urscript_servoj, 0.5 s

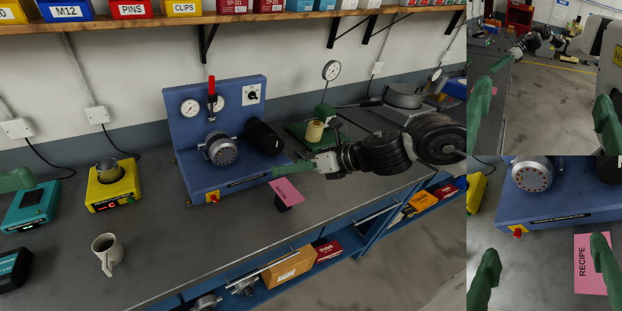R joints 14 68 11 133 -59 -21 -67, 506 -380 168, 71 33 -62, 20 -94 -27, 110. L joints 54 53 -11 125 -56 45 -100, 377 158 390, -17 -98 -9, -98 16 8, 124. Torso joints 550. Camera 140 -35 590, 72 -31 -62, -40 -92 0
servoj([0.2490, 1.1861, 0.1851, 2.3287, -1.0262, -0.3587, -1.1616]) # right
rq_move(29) # right
servoj([0.9367, 0.9326, -0.1843, 2.1737, -0.9781, 0.7929, -1.7520]) # left
rq_move(0) # left
set_torso([0.550])

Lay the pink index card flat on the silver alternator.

servoj([0.7267, 1.1184, -0.2405, 2.2399, -1.3823, -0.4749, -0.9577]) # right
rq_move(35) # right
servoj([0.9339, 0.9334, -0.1838, 2.1726, -0.9776, 0.7943, -1.7541]) # left
